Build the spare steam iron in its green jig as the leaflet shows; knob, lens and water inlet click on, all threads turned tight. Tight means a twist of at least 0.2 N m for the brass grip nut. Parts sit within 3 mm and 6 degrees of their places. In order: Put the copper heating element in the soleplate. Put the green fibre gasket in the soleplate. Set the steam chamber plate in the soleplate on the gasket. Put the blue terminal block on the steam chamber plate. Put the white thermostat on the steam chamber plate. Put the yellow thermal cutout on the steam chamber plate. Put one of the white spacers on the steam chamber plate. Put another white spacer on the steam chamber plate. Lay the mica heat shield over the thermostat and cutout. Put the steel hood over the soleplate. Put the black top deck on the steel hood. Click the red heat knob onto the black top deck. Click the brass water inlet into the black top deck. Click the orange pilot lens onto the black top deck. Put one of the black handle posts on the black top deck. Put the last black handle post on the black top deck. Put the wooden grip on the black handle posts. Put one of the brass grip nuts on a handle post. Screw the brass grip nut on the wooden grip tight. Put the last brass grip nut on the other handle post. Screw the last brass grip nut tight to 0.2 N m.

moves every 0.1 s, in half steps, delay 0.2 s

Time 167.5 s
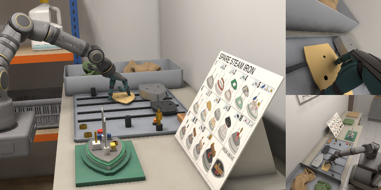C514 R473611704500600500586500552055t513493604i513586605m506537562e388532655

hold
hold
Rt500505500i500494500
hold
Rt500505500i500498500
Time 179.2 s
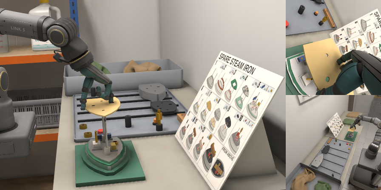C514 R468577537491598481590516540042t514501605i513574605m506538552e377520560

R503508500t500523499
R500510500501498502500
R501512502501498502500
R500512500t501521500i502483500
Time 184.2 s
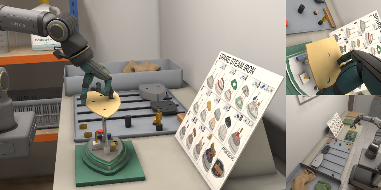C514 R468574537492597476590517540042t513501605i513574605m506538552e377518562

R498514501488502494500
Rt501520500
R500506500
hold
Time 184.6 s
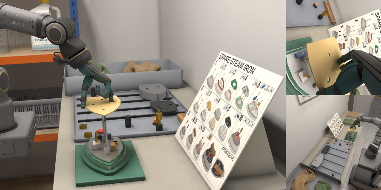C514 R468577537496594467592517536042t514501605i512575605m506538552e374515567

Rt501522499
hold
hold
R502500503t500521500
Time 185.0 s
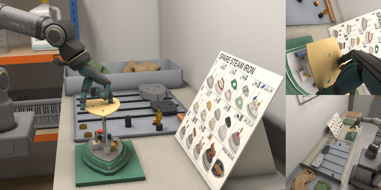C514 R468577537496594466592517535042t514501605i512574605m506538552e374515567

R502502506
R502504509
R500504510501498502500t500522499
R500506513
R500508513501496502500
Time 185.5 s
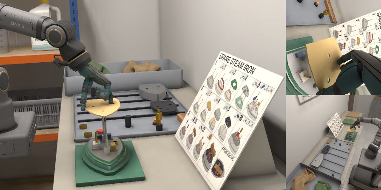C514 R468578538496594466592517536042t513501605i512574605m506538552e374514568

R501510512501496502500
R502510509
R501510504
R500506503504500502500
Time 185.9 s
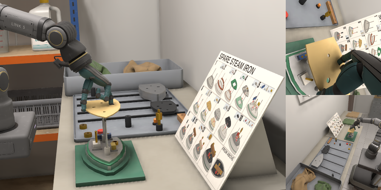C514 R468579540496594467591517538042t513501605i512574605m506538552e374515567

R500504500505500503500
R502500499511500504500
R502500499513500507500
R502498499517500509500
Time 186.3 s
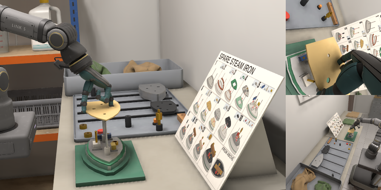C514 R468580540495595469591518538042t513501605i512574605m506538552e375515566

R502498499521500511500
R503498498521502511500
R503500498521502511500
R503500498520500510500
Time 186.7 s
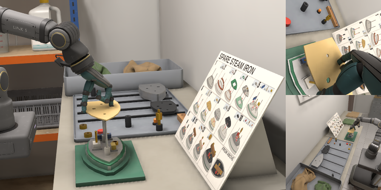C514 R467580540489597479590518540042t512501605i512574605m506538552e377518562

R502500499517500509500
R502500499513500507500
R502500499509500505500
hold
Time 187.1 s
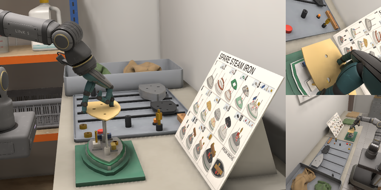C514 R467580540484598489589519542042t512501605i512574605m506538552e380521559

R501498502504500502500
R501500502
hold
hold
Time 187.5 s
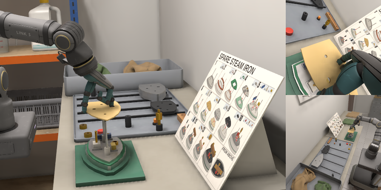C514 R467580540483598491589519542042t512501605i512574605m506538552e381522558

hold
R500496500
R502494499
R501494494499502498500
R503496490500504497500
R502498486
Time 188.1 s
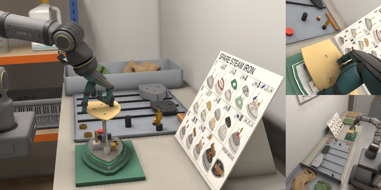C514 R467580540483598492589519542042t512501605i512574605m506538552e381522558

R502500486500504497500
R501500489500502497500t501520500
R502500493
R502500496
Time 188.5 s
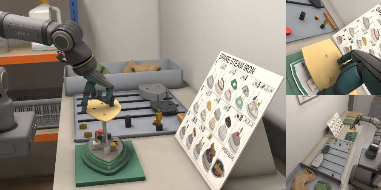C514 R468580538484598492590518540042t512501605i512574605m506538552e380523557

Rt501522500
hold
hold
R500500500499500498500
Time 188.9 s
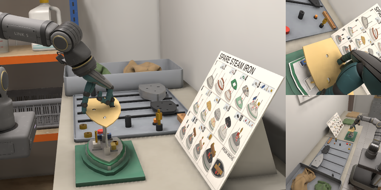C514 R468580537485599492590517540042t512501605i512574605m506538552e380523557

R501500502496500498500
R501502502492500496500
R500502503491500495500
R501502502491500495500
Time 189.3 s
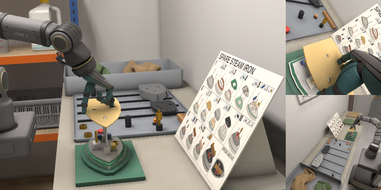C514 R468580537485599492590517540042t512501605i512574605m506538552e380523557

R500502503491500495500
R501500502492500496500
R501500502493500495500
hold
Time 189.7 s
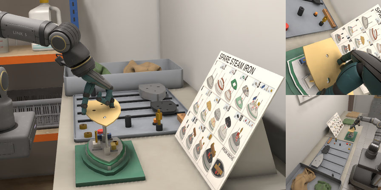C514 R468580537488598486591516539042t512501605i512574605m506538552e378521559

hold
hold
hold
R500500500498500501500
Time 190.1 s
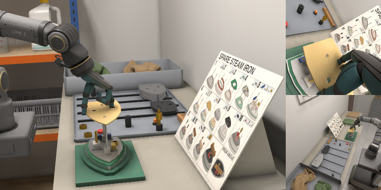C514 R468581537490598484591515538042t512501605i512574605m506538552e378520560

hold
R501502502497500502500
R501504502
R501504502496500501500
R500504500494500499500
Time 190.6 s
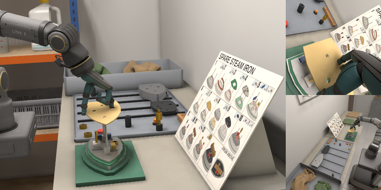C514 R468581537489598483591517538042t512501605i512574605m506538552e378520560

R500506500494500499500
R501506502494500499500
R501508502494500499500e496500498
R501510502
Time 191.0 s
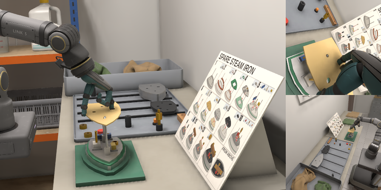C514 R468582537490598481591517538042t512501605i512574605m506538552e378519561

R501510502496500498500
R501512502
R501510502
R502510499
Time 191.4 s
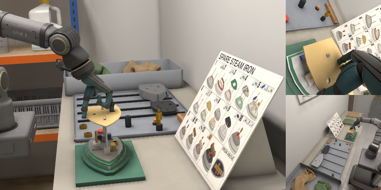C514 R468584537490597478591518537042t512501605i512574605m506538552e377519561

R502508499
hold
hold
hold
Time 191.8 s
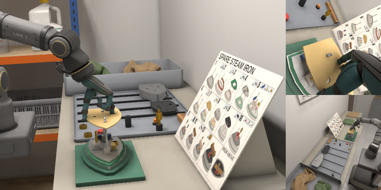C514 R468585537490597478591518537042t512501605i512574605m506538552e377520560

hold
R501504502
R501508502
R501516502
R500520500
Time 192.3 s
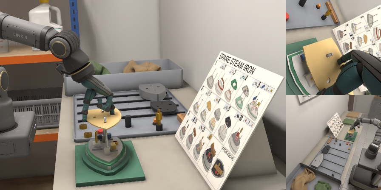C514 R468586537490597478591518537042t512501605i512574605m506538552e377520560

R500524500
R500524500
R501526502
R501526502
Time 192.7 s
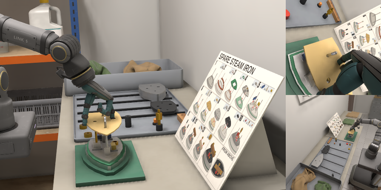C514 R468589537490597478591518537042t512501605i512574605m506538552e378520560

R501528502
R500526500
R500526500
R500526500
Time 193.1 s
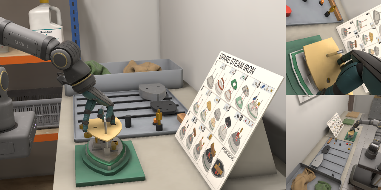C514 R468593537490597478591518537042t512501605i512574605m506538552e378521559

R501526502
R501524502
R501520502
R502514499
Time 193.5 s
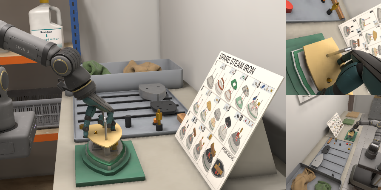C514 R468598537490597478591518537042t512501605i512574605m506538552e379522557

R502508499
hold
hold
hold
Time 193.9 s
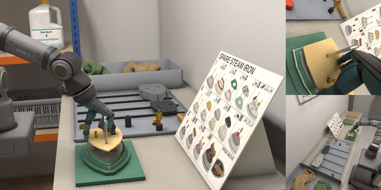C514 R468600537490597478591518537042t512501605i512574605m506538552e379523557

Rt501511500i501492500
Rt500499500i500499500
Ri500501500
Rt500499500i500501500
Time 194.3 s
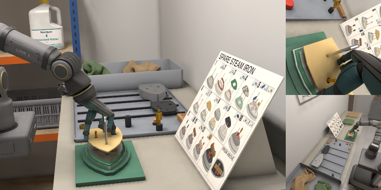C514 R468600537490597478591518537043t512500605i513574605m506538552e379523557

Rt500499500i500502500
Rt500498500i500502500
Rt500496500i500508500m500499504
Rt501498500i500508500m500499505
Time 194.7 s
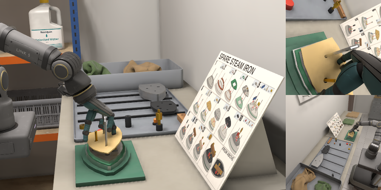C514 R468600537490597478591518537047t512497605i513577605m506538552e379523557

Ri500507499m500500506
Rm500500505
R501500502501500502500t500499500m500500505
R501498502502500503500
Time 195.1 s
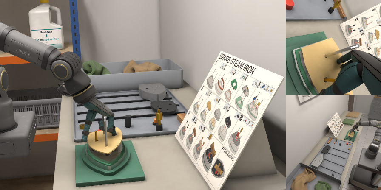C514 R468600537490597478591518537053t513495605i513586605m506537559e379523557

R501498502505500506500
R501496502509500508500i501500500
R501496502511500511500
R501496502513500513500
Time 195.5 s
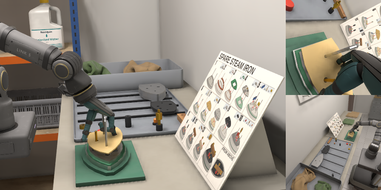C514 R468599537488597480591519538054t513494605i513586605m506537562e380524556

R501498502513500513500i499500500
R503498500511500511500i499500500
R502498499507500509500
hold
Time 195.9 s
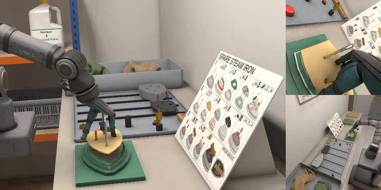C514 R468599538482597486589522539053t513494605i513584606m506537562e382525555

hold
hold
R501500502
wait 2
R501496502
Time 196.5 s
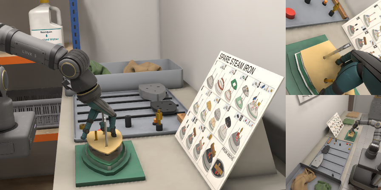C514 R468599538479597488589524540053t513494605i512584605m506537562e384527554

R501492502
R503488500
R503486500
R503484500
R501484502
